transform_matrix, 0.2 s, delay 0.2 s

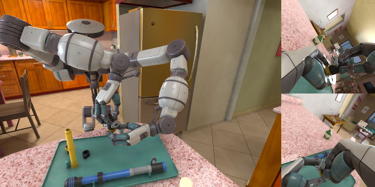R 621 143 229, 7 9 -99, 67 -74 -2, 22, tips 21 35 153, 29 74 154, 5 79 153. L 618 148 166, -49 -87 -4, -86 48 13, 19, tips 21 -37 152, 29 -86 155, 6 -68 150. Camera 1204 165 585, -91 17 -38, 17 98 2
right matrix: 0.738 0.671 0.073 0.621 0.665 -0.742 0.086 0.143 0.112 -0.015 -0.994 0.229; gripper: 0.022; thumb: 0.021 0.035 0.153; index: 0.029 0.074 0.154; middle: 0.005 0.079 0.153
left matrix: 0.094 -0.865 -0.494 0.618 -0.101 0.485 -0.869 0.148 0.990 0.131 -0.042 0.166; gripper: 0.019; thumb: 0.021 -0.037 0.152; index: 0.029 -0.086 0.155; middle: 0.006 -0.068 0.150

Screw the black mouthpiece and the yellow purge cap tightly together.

right matrix: 0.988 0.131 0.077 0.620 0.127 -0.990 0.061 0.139 0.084 -0.050 -0.995 0.229; gripper: 0.006; thumb: 0.025 0.068 0.141; index: 0.029 0.054 0.146; middle: 0.007 0.066 0.148
left matrix: 0.092 -0.865 -0.493 0.617 -0.100 0.484 -0.869 0.147 0.991 0.130 -0.042 0.166; gripper: 0.004; thumb: 0.025 -0.066 0.142; index: 0.029 -0.057 0.146
